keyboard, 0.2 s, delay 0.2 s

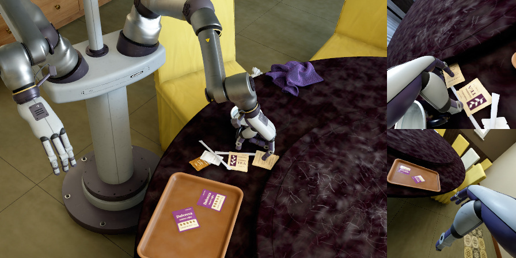R -326 895 842, 0 100 0, 64 0 -77, 106, tips 16 -12 136, 28 115 137, 6 116 138, -18 116 134. L 216 1096 1045, -23 97 7, -96 -24 17, 42, tips 16 -7 137, 26 -94 138, 5 -36 99, -11 -30 88. Camera 1128, 2 69 72, 100 -3 0

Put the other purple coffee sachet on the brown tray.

L> a5 s1 x1
